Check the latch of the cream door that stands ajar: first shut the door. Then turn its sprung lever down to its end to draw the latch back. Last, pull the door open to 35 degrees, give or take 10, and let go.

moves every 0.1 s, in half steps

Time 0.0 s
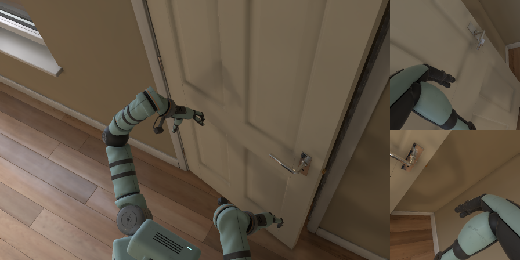C558 R516806348500600500597500526081t513490603i518589604m503590605e499780268 L461802436500600500403500474081t513510603i518411604m503410605e394815438

R498498497 L498496497
Lt506497501i500497499m500499500
Lt531478501i501492497m500492499
Lt549452489i503479488m500478494
Lt543430472i504473481m500472489
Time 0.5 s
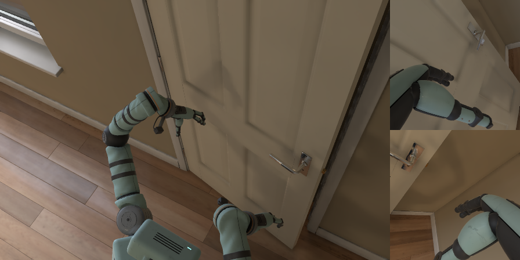C558 R516806348500600500597500526081t513490603i518589604m503590605e499780268 L461802436500600500403500474078t541493604i519403601m503402604e394815438

Lt511423460i504477481m500474486
Lt490444468i502486486m500481486
Lt482470482i501496496m500492493
Lt488489495i500501501m500498498
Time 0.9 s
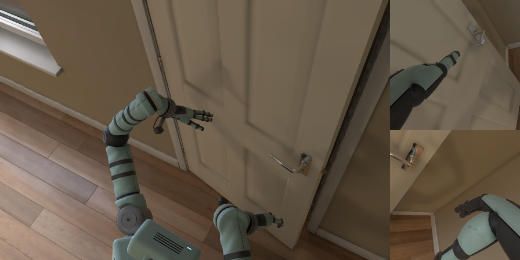C558 R516806348500600500597500526081t513490603i518589604m503590605e499780268 L461802436500600500403500474027t555418565i522382585m503374589e394815438

Lt495497499i499516509m500511507
Lt501501501i498536510m501530512
Lt503504503i498544502m501546507
Lt503504503i498533494m501540499
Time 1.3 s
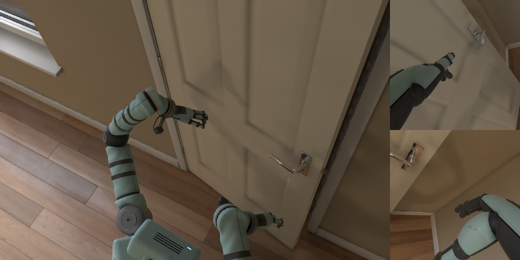C558 R516806348500600500597500526081t513490603i518589604m503590605e499780268 L461802436500600500403500474000t551416565i520415595m504403600e394815438

Lt502502501m500526493
Lt502502500i500506496
Lt501501501i500502499
Lm500502499
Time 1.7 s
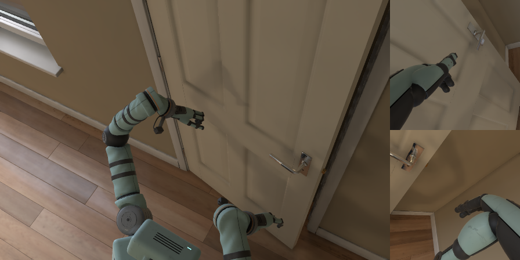C558 R516806348500600500597500526081t513490603i518589604m503590605e499780268 L461802436500600500403500474000t554419566i519432588m504428594e394815438

R498492497 L498498497
R496486498e488482500 Le493494500
R494478497e480468498 L499498498e483484498
R493468495502500499500e479462496 Le475476496
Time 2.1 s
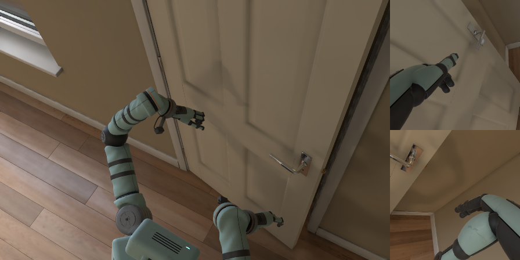C558 R516804348500600500597500526081t513490603i518589604m503590605e496776268 L462802436500600500403500474000t554419567i519432588m504429593e392814438

R495466496e480462498 Le472474495
R498464497e481458499 Le469470495
R501462497e482456501 Le469466495
R501462497e483456503 Le469466495
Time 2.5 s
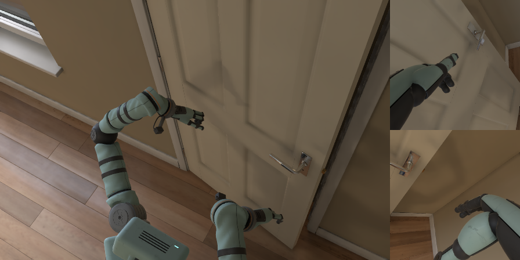C558 R515796348500600500597500526081t513490603i518589604m503590605e491766267 L461802436500600500403500474000t554419567i519432588m504429593e385808436

R499464498e485456502 Le472466495
R499466498e486460503 L498496497e475466496
R501470497e488466502 Le478470494
R503474496e490474503 L498496497e485478497
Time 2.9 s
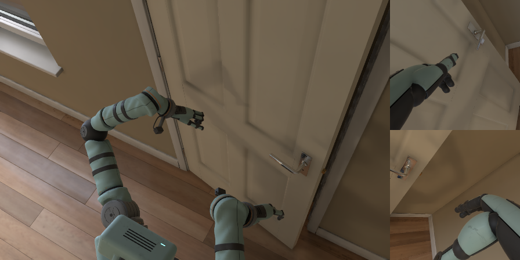C558 R515789348500600500597500526081t513490603i518589604m503590605e487757267 L461802436500600500403500474000t554419567i519432588m504429593e379800435

R503480496e493480504 Le490484499
R503488496e495486503
R501496497500500500500
hold
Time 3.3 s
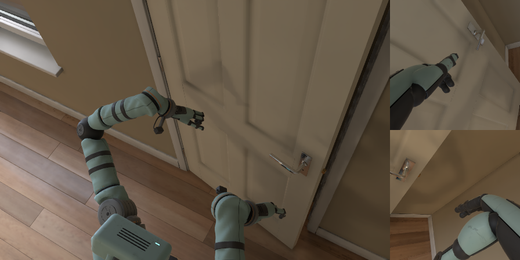C558 R516786348500600500597500526081t513490603i518589604m503590605e486753267 L462802436500600500403500474000t554419567i519432588m504429593e377798435

hold
hold
R497494495 L494504501504498491500
R497496490 L492514507508498482500e474536499
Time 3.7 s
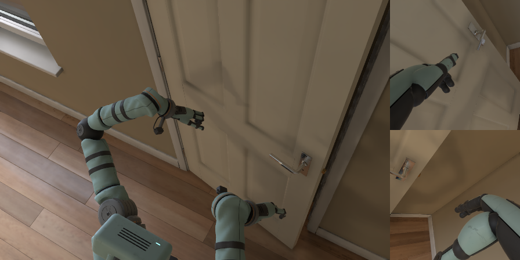C558 R517786348500600500597500526081t513490603i518589604m503590605e486753267 L461803437503600501404503474000t554419567i519432588m504429593e376799435

R496496489 L491520509508496477500e470556501
R498496488 L495526507509496475500e471560498
R499496487 L500530509509494472500e467564494
R498496485 L503532510510494469500
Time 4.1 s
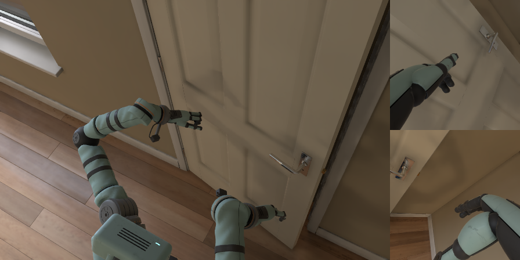C558 R516786346500600500597500526081t513490603i518589604m503590605e487753265 L461810440522597508407523471000t554419567i519432588m504429593e369812434

R497496483 L508534507510494469500
R497496483 L514534504510492469500
R497498483 L522536502511490466500
R499498482 L530538499508490466500
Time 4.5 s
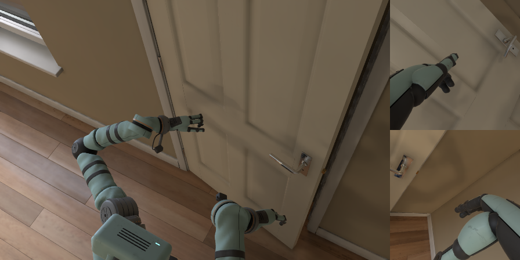C558 R516786342500600500597500526081t513490603i518589604m503590605e487753262 L466818442544588518418547468000t554419567i519432588m504429593e363827431

R498496480 L537538497509490467500
R498496480 L546538492510490469500
R498496480 L555536488508488470500
R498498480 L561536486508486470500
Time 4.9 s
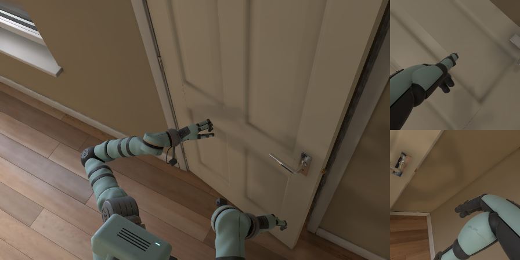C558 R516786339500600500597500526081t513490603i518589604m503590605e487753258 L477827441562574527434567466000t554419567i519432588m504429593e369843430

R498498480 L571534483508486473500e583598497
R498496480 L578532479507486475500
R499496482 L585530475508486477500
R497498483 L590530472506486478500
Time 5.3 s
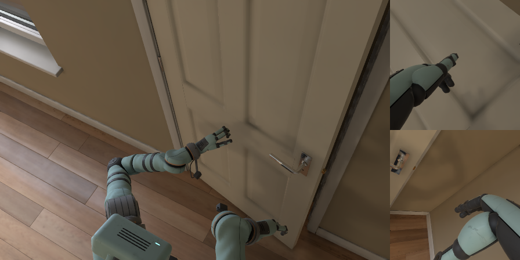C558 R516786335500600500597500526081t513490603i518589604m503590605e487753254 L495834437571559538453580463000t554419567i519432588m504429593e390864427

R496498481 L594528470505486481500
R496496481 L594526468506486485500e612560451
R497496483 L592522467505486488500e605542450
R498496485 L593520469505486488500e599532447
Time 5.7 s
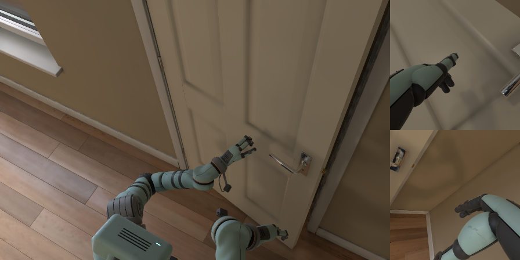C558 R516786332500600500597500526081t513490603i518589604m503590605e487753251 L516840431574548547468587462000t554419567i519432588m504429593e415879416

R497496486 L588518469504486491500e592520448
R498498488 L582518470503488494500e584510453
R497496490 L573514475503490494500e572502460
R497496490 L562510479503492494500
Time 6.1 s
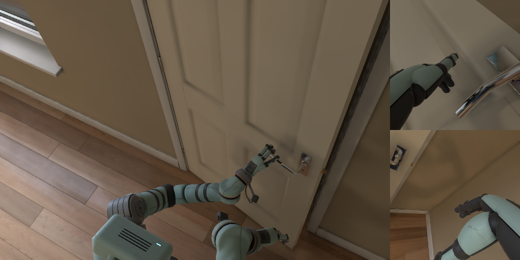C558 R516786330500600500597500526081t513490603i518589604m503590605e487753249 L535844425572542555477590462000t554419567i519432588m504429593e433881406

L533504489
L507500496500498500500
hold
hold
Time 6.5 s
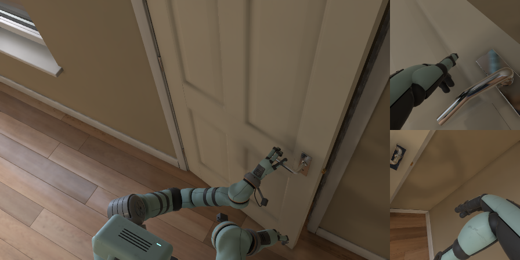C558 R516786329500600500597500526081t513490603i518589604m503590605e487753249 L540845423571541557479590462000t554419567i519432588m504429593e438881403

hold
hold
R498496497 L497494499
L496492497
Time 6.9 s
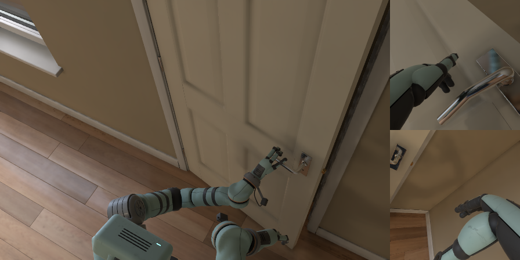C558 R516786329500600500597500526081t513490603i518589604m503590605e486753249 L540845423571541557479590462000t554419567i519432588m504429593e438881403

hold
hold
hold
L512528505499500503500i500511494m500512494
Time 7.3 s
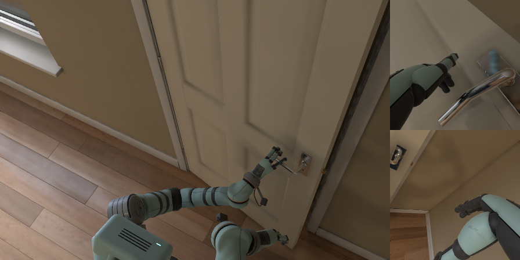C558 R516786329500600500597500526081t513490603i518589604m503590605e486753249 L540845423571541557479590462000t554419567i519433588m504430593e438881403

L523554508497500504500
L515546503i500510494m500512493
L504526495i500501500m500510492
L500512496m500508491
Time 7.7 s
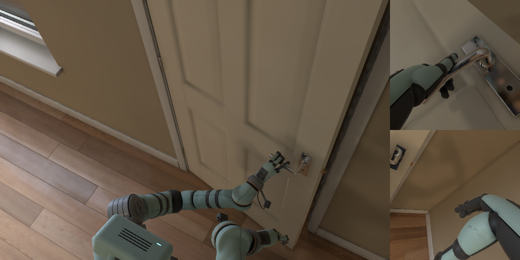C558 R516786329500600500597500526081t513490603i518589604m503590605e486753249 L543855424570543557478589461000t554419567i519443583m504446583e437882401

L500506500i500497502m500507491
L504504503m500506491
L507504505i500502498m500501499
L511500512498498501500i500504498m500502498e513490507
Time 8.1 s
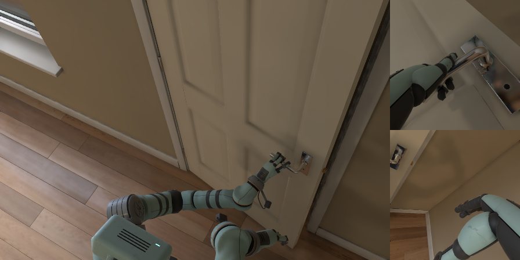C558 R516786329500600500597500526081t513490603i518589604m503590605e486753249 L544855425571543557478589461000t553418566i519442583m504450577e438882401

L519496521498494501500i500505497m500502497
L528496533499492503500i499505496m500503496
L536498539498492501500i499506495m500503495
L539500545498490501500t500501501i500506495m501503495
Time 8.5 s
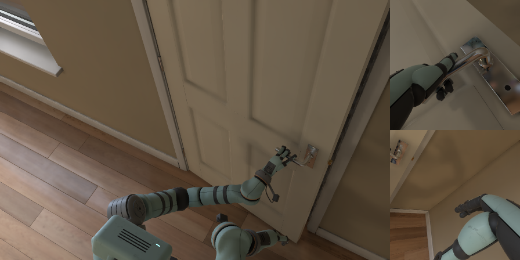C558 R516786329500600500597500526081t513490603i518589604m503590605e487753249 L551855432567544560479589459000t554419566i518448578m504452573e444878402

L539500549498490501500i500504495m500503495
L540500551498490501500i500504496m500502495
L538500552499490503500i500504496m500502495
L536500548498490501500i500503496m500502495
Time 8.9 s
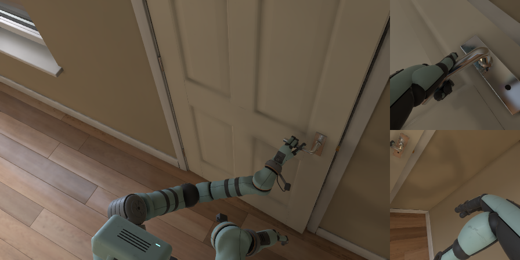C558 R516786329500600500597500526081t513490603i518589604m503590605e487753249 L559855443562545564481588456000t555419566i519452574m504453567e453872402

L533500546498490501500i500503496m500502495
L525502536498492501500i500503496m500501495
L518500529500494500500i500503496m500501495
L514500524501494502500i500502496m500501496
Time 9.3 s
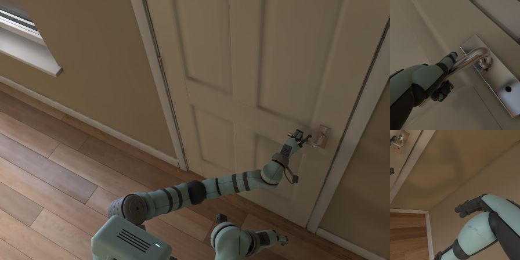C558 R515786328500600500597500526081t513490603i518589604m503590605e486753249 L564854449560545567484588455000t555418565i519455569m504456562e460865402

L516502528501492502500i500502496m500500496
L516504532i500502496m500500496
R504500507 L516506532497494504500i500502496m500500496
L513504527497494504500i500501496m500500496
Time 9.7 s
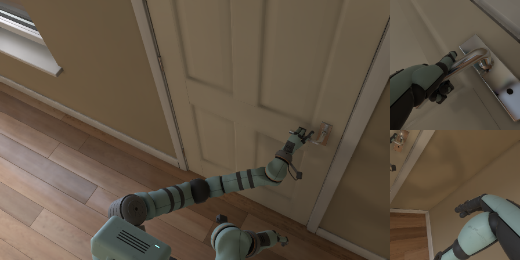C558 R516786328500600500597500526081t513490603i518589604m503590605e487753249 L567854453558545568485588455000t555418564i519457564m504458558e464860402

L507504521i500501496m500500496
Li500501496m500500496
L505506520i500501496m500499496
Li500501496m500499496
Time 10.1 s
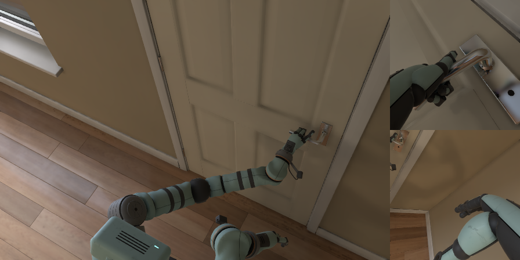C558 R516786328500600500597500526081t513490603i518589604m503590605e487753249 L567853453558544569486588455000t556418564i519460561m504460555e465859402

Li500501496m500499496
L504508519496496505500i500500496m500499496
L505506518490496499500i500500496m500499496
L506506515483496494500i500500496m500499496
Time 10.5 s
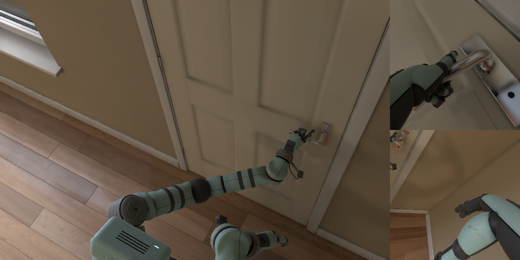C558 R516786328500600500597500526081t513490603i518589604m503590605e487753249 L568853453559545567488587452000t556419564i518462558m504461552e465859402

L503512510478498489500i501500496m500499496
L503520505475500484500i501500496
L506526503472500483500i501500496m500499496
L507526501471500482500i500500496
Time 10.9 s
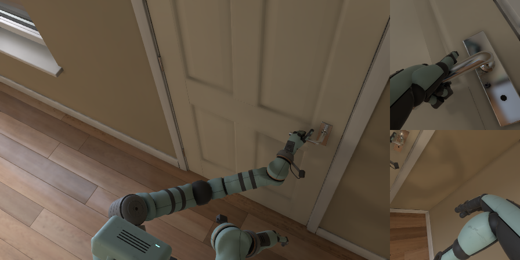C558 R516786328500600500597500526081t513490603i518589604m503590605e487753249 L569856452566548558498578438000t557420565i519464555m504462550e466859400

R498498505 L509526500470502480500i500499496
L512528498469502478500i500499496m500499496
L514526497469504478500i500499496
L516526496469506478500i500499496
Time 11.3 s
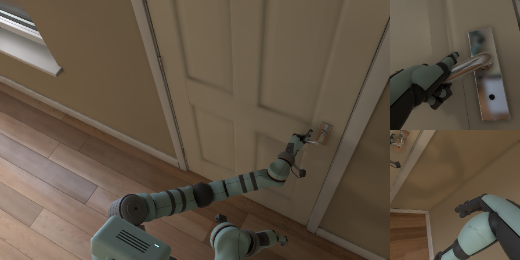C558 R515786329500600500597500526081t513490603i518589604m503590605e487753249 L571860450576547545507563422000t556420566i519465552m504462548e468859397

L517524493469506478500i500499496
L517524493472506479500i500499496m500498497
L518522492475506480500
L518520492476506481500m500498497
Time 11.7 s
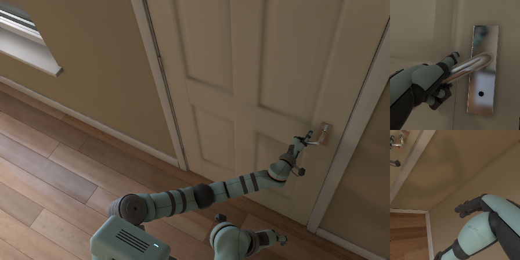C558 R515786329500600500597500526081t513490603i518589604m503590605e487753249 L575863447586541532511546412000t557420566i519465550m504462547e468859396

L518518492479506482500m501498497
L517516493481504486500
L513512495487502493500m500498497
hold
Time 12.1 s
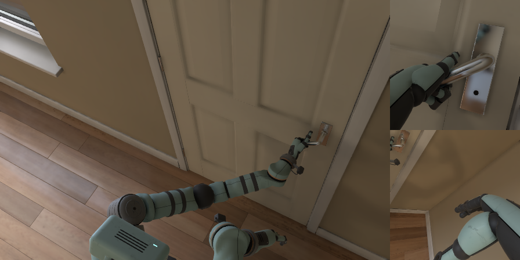C558 R515786329500600500597500526081t513490603i518589604m503590605e487753249 L576863446590536525511536407000t557421566i518465549m504462547e469858395

Lm500498497
L510514497497498499500
hold
hold
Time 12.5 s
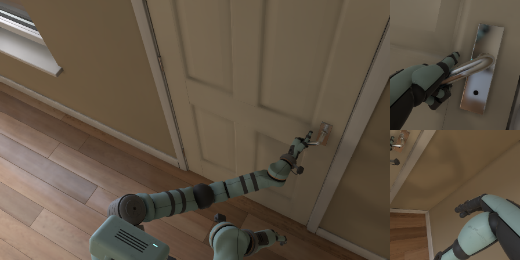C558 R515786329500600500597500526081t513490603i518589604m503590605e487753249 L576863446590536525511536407000t557421566i518465549m504462547e469859395

L500512484499500503500e491512500
L491512471500502504500
L481512458499504503500
L475510452500504500500
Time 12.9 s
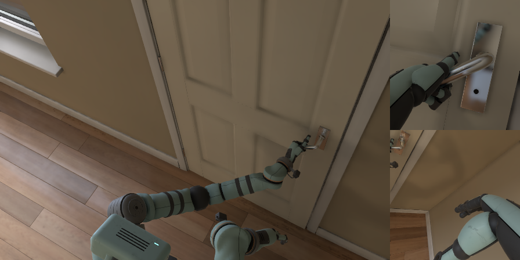C558 R515786329500600500597500526081t513490603i518589604m503590605e487753249 L572863441590538521506537407000t557421566i518465549m504462547e464865396

L469508449505502502500
R503498496 L462506448512498505500
L453502449519496505500
L446500448525496507500
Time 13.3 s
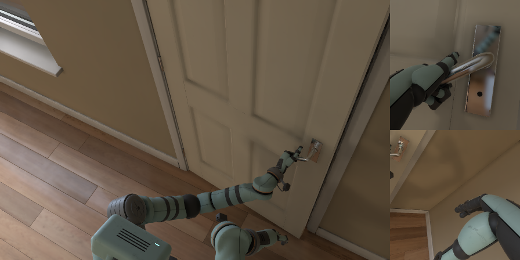C558 R516786329500600500597500526081t513490603i518589604m503590605e487753249 L562863430589538524503547412000t557420566i519465549m504462547e454876393

L438498447527494508500
L436496447532494507500e445538492
L432494449535496505500
L429494451536498503500
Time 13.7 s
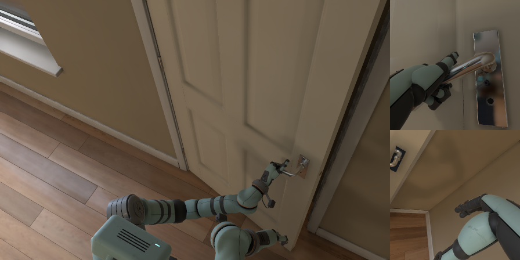C558 R516786329500600500597500526081t513490603i518589604m503590605e487753249 L547860419587536532501566425000t556420566i519466549m504463546e441885392

L427492452538498502500
L426490454539500501500e430520514
L424488455538502499500e428514522
L424486458539502496500e427508525
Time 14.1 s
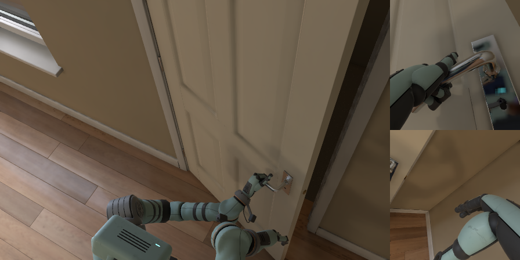C558 R516786329500600500597500526081t513490603i518589604m503590605e487753249 L530856409588527538498584445000t555419566i519465549m504463546e425889394

L423484461538504495500i500498499e427502529
L425484464537506493500e427494534
L430484468536506491500e433488535
L433484471535506492500e436482538
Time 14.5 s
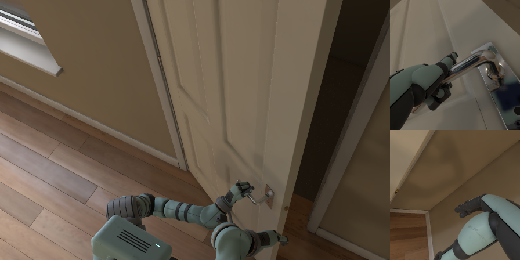C558 R516786329500600500597500526081t513490603i518589604m503590605e487753249 L515851400591514538499595468000t555419566i519465549m504463545e409889401

L437486473532508491500e444480539
L442486478529508491500e447476537
L448486481526508490500
L454488484525506491500
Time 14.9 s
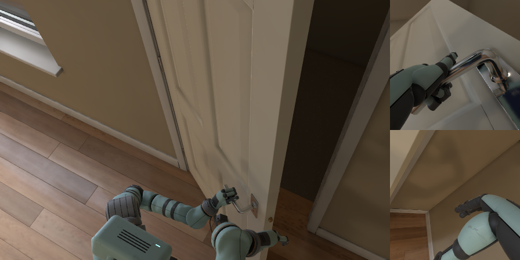C558 R516786329500600500597500526081t513490603i518589604m503590605e487753249 L503848394594503533501599486000t554419566i519465549m504463545e398884408

L464494488515504494500
L471496493509504495500
L483496498
hold
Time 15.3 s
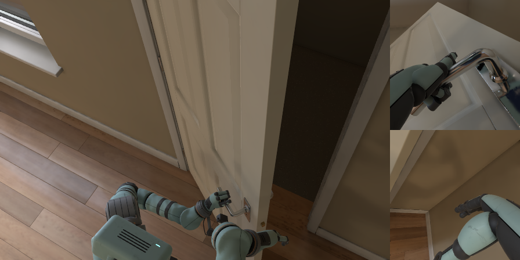C558 R516786329500600500597500526081t513490603i518589604m503590605e487753249 L499847392595501531503599490000t554418565i519465549m505463545e392881411

hold
L496500505t500501501i500499497m500498497
L492502502i500500507m500501508
L489504501i500491526m500495529
L488508500i500471537m499472546
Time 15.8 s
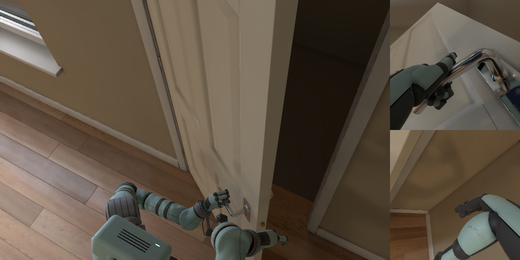C558 R516786329500600500597500526081t513490603i518589604m503590605e487753249 L497848392595500531503599490000t554418566i516463564m505465561e391881410

L491506500t501502502i503469531m499461541
L492502498i502472516m499466522
L490496494i499486504m500484506
L490492494m500496500
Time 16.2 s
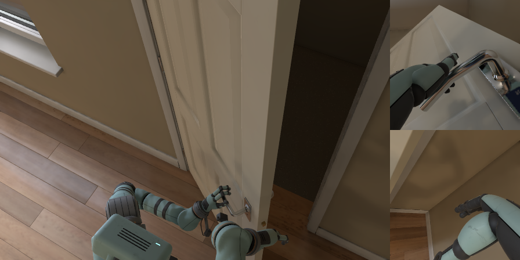C558 R516786329500600500597500526081t513490603i518589604m503590605e487753249 L496849392595499531503600491000t554420567i519433588m504429594e389881410

Li500499500
L494492497
L487480498
L481468495
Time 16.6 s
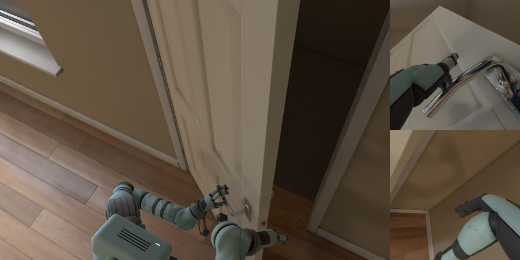C558 R516786329500600500597500526081t513490603i518589604m503590605e487753249 L493846391595500531503600491000t554420567i520432588m504429593e388880411

L477462483
L477462472e501504497
L487468457e518514487
L501476449e533524477
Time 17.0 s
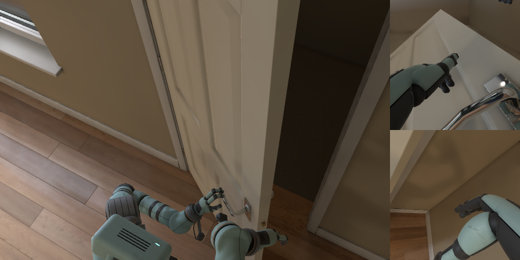C558 R516786329500600500597500526081t513490603i518589604m503590605e487753249 L490839384595499532503600491000t554420567i520432588m504429593e389882409

L505484456e533522477
L502488467e523516485
L499492482
hold
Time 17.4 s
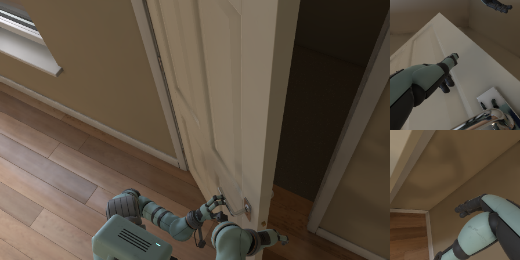C558 R516786329500600500597500526081t513490603i518589604m503590605e487753249 L491837379595499532504600491000t554420567i520432588m504429593e394885405

hold
hold
hold
hold
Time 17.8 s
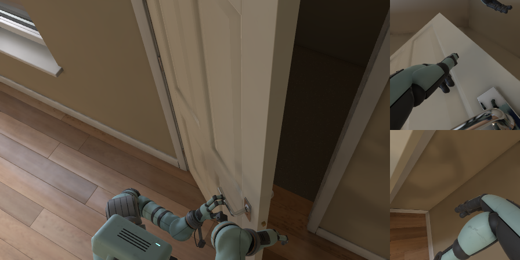C558 R516786329500600500597500526081t513490603i518589604m503590605e487753249 L491837379595499531504600491000t554420567i520432588m504429593e394885405

hold
hold
hold
hold
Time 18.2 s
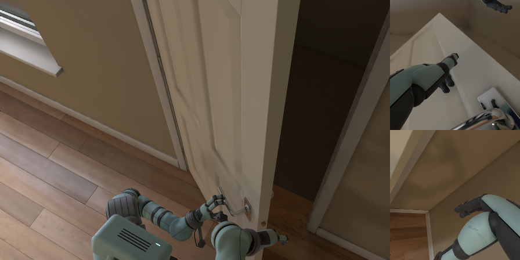C558 R516786329500600500597500526081t513490603i518589604m503590605e487753249 L491837379595499531504600491000t554420567i520432588m504429593e394885405

done
